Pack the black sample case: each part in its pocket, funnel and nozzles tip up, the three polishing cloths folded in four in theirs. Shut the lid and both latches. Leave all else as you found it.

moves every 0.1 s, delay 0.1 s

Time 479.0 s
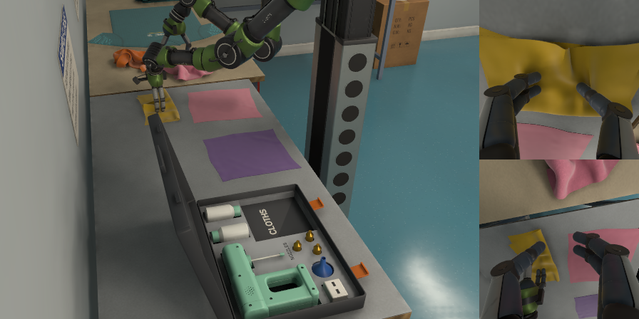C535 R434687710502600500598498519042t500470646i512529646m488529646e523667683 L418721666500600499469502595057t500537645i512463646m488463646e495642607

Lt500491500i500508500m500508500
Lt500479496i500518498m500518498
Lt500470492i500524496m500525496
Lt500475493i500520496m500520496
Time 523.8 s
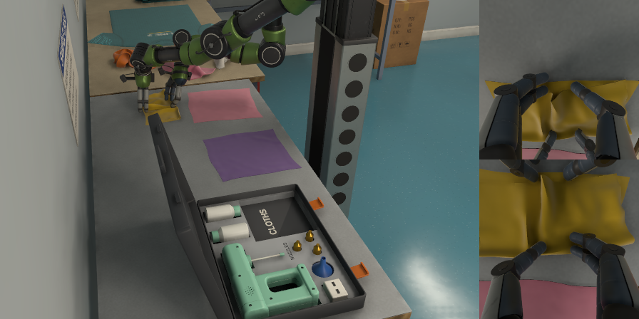C535 R430720673465594496464490593035t500472645i512524646m488524646e529672682 L404721663490599495484504599033t500526645i512477647m488476647e484635610

Rt500499500i500495500m500495500 L502501499500500500500t500495500i500505500m500506500
Ri500495500m500495500 Lt500495500i500505500m500507499
Ri500495500m500495500 Lt500495500i500505500m500502499
Ri500495500m500495500 Lt500495500i500505500
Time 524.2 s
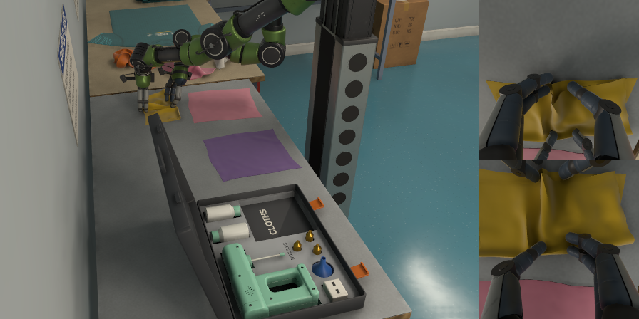C535 R430720673465594496464490593030t500471645i512518646m488518647e529672682 L404721663490599494484504599023t500521646i512483647m488479648e484635610

Rt500499501i500495500m500495500 Lt500495500i500505500
Ri500495500m500495500 Lt500495500i500506500
Ri500495500m500494500 Lt500494500i500506500m500501500
Ri500495500m500494499 Lt500494500i500506500
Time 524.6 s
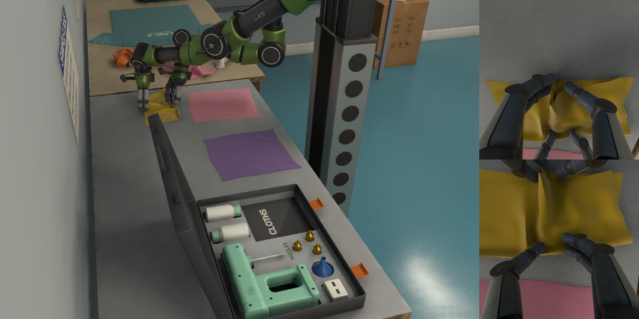C535 R430720674465594496464490593027t500470645i512512647m488515647e529672682 L404721663490599495484504599015t500516646i512489647m488479647e484636610

Ri500495500m500496499 Lt500494500i500506500
Ri500495500m500498499 Lt500493500i500506500
Ri500495500 Lt500493500i500506500
Ri500495500 Lt500493499
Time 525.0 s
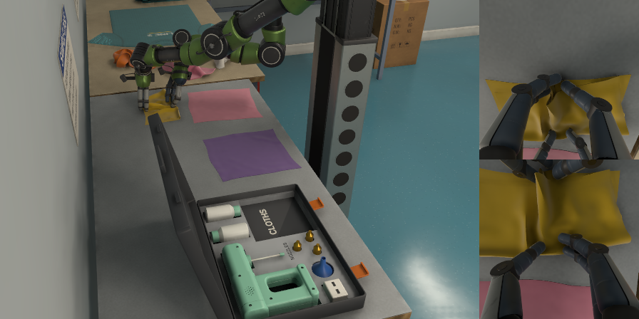C535 R430720674465594496464490593022t500470645i512506647m488512647e529672682 L404721663490599495484504599006t500511646i512495647m488480647e484636610

Rt500502500i500499500m500498500 Lt500492499
Rt500512497i500492496m500490497 Lt500490495i500507496m500507498
Rt500522493i500486492m500483493 Lt500481490i500515492m500515495
Rt500527489i500482489m500479490 Lt500474483i500522487m500521492
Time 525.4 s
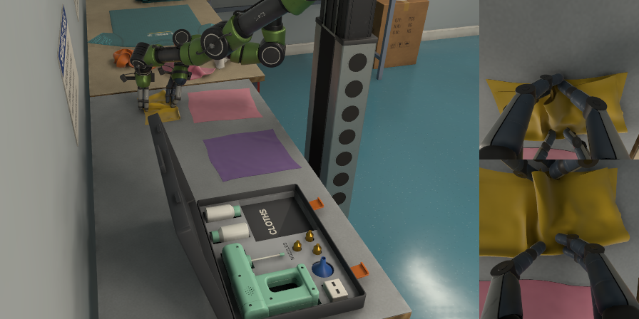C535 R430720674465594496464490593018t500472645i512502646m488512647e529672682 L404721663490599495484504599000t500505646i512498648m488481646e484636610

R502502499500500500500t500519492i500486492m500481491 Lm500517493
Rt500513495i500488494m500487494
R502500499 Lt500481487
Rm500487494
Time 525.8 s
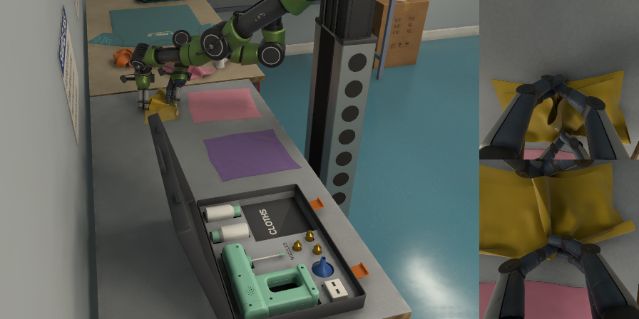C535 R430721674465594497464490593000t500488640i512493642m488501642e529672682 L404721663491599494484504599000t500499643i512500646m488488644e484636610

Rt500513495m500486494 Lt500484490i500517491m500511496
Lt500489494i500512494m500507498
Rt500514494m500486493 Lt500493497i500509496m500503499
hold
Rm500485493 Lt500490495i500512494m500506498
Lt500486492i500515492m500509497
R501500499 L501499499t500484490i500517491m500511496
R501499499 L501497499t500482489i500518490m500513495
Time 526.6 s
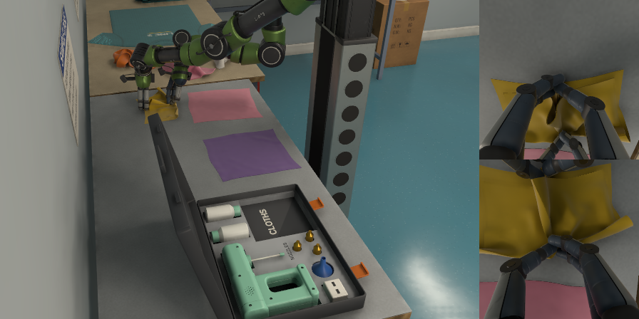C535 R430721674465593497464490593000t500488641i512493642m488500644e529672682 L404721663491599494484504599000t500500643i512500647m488488645e484636610

R501496499 L501494499t500480487i500520488m500515494
R501492499t500515493 L501490499t500485491i500515491m500510496
R501489499t500513495i500490495m500487493 L501487499t500491495i500510494m500505498
R501487499t500507498i500495498m500492496 L502487499t500493496i500508496m500503499
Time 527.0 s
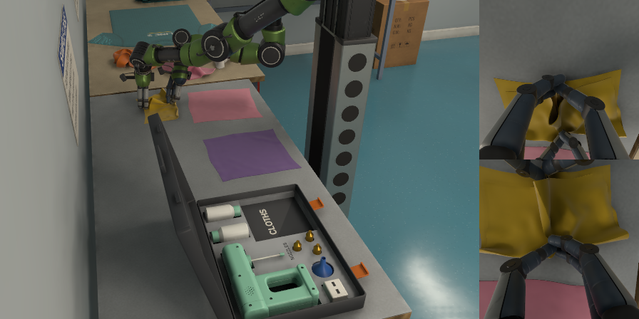C535 R430720674465594497464490593000t500488641i512493642m488499644e529672682 L404720663491599494484504599000t500500643i512501646m488488645e485637609

R501486499t500502500i500498500m500496498 L502487499
R501486499m500495498 L501486499m500504499
R501486499t500503499 L501486499
R501486500i500497498 L501486499
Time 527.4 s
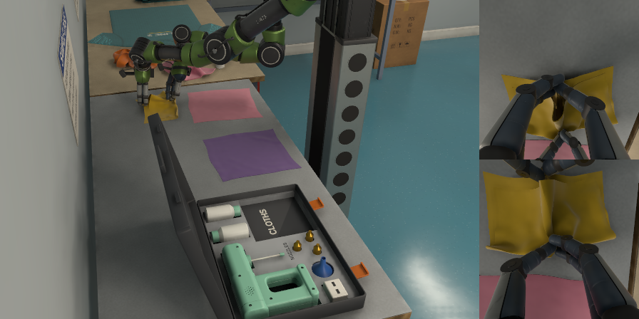C535 R430715674465594497464490593000t500487642i512494644m488499645e528672682 L404715663490599494484504599000t500500643i512500647m488488645e487639608

R501487500 L502487499
R501488500 L502487499
R502490499 L501489499
R501492499 L501492499
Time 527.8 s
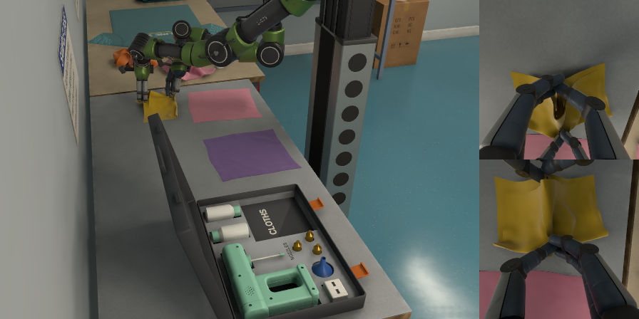C535 R430712674465594497464490593000t500487643i512494644m488499645e528672682 L404712663490599495484504599000t500500643i512500647m488488645e488641608

L501495499
hold
hold
hold
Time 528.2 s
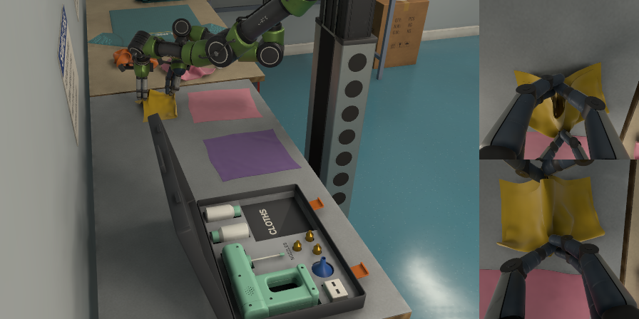C535 R430710674465594497464490593000t500487643i512494644m488499645e528672682 L404710663491599494484504599000t500500643i512500647m488488645e488641608

hold
R501495500e499496500 L501495500e499495501
R501489500e499490500 L501489500e499489501
R501481499e499482500 L501481500e499481500
R502473499e499476500 L501473499e500476500
R502466499e498473500 L502466499e500474500
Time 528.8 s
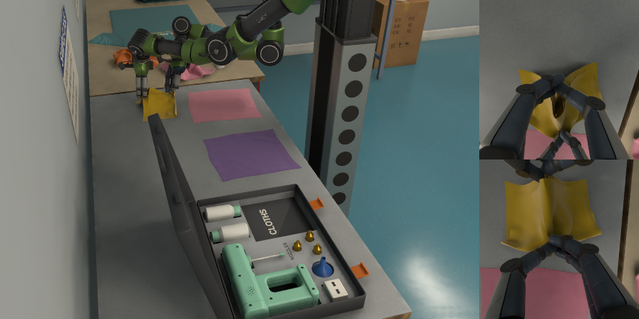C535 R430707674465594497464490593000t500487643i512494644m488499645e527670682 L404708663490599494484504599000t500500643i512500647m488488645e488639608

R502467499e498472500 L502466499e500472500
R501469499e498472500 L502469499e499471500
R501471499e499472500 L501471499e499470500
R500472500e499472500 L501472499e499470500
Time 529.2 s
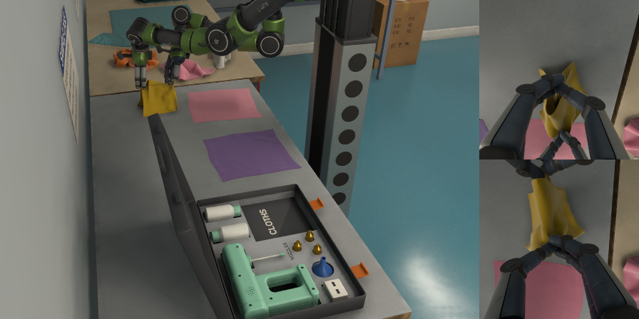C535 R430697674465594497464490593000t500487643i512494644m488499645e527661682 L404697663490599494484504599000t500500643i512500647m488488645e488630608

R501472500e499472500 L501471499e499470500
R501471500e499472500 L501471499e499470500
R501471499e499472500 L501470499e499471500
R501472499e499472500 L501472499e499471500
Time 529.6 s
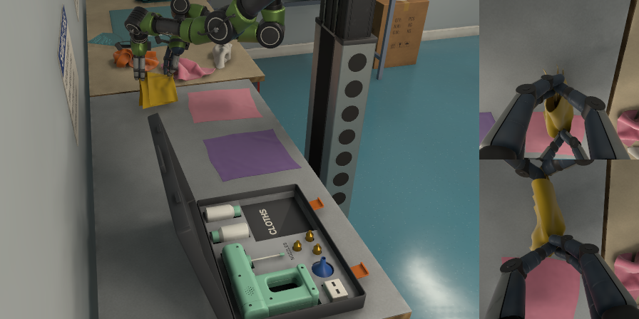C535 R430689674465594497464490593000t500487643i512494644m488499645e527652682 L404689663491599494484504599000t500500643i512500647m488488645e488621608

R501472499e499472500 L501472499e499471501
R501474499e500472500 L501474499e499470501
R501478499e501472500 L501478500e498470501
R502486499e501480500 L502485500e498478501
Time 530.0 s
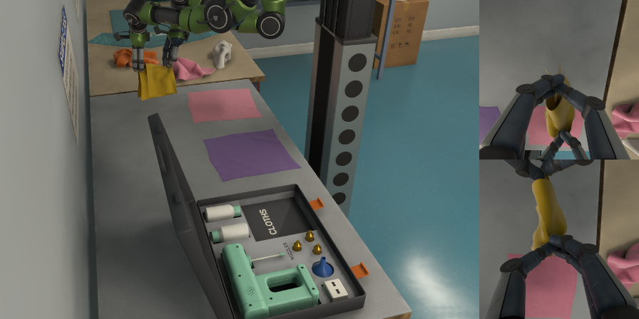C535 R430680674465594497464490593000t500487643i512494644m488499645e527643682 L404680663490599494484504599000t500500643i512500647m488488645e488612608

L502492499
hold
hold
L501498499
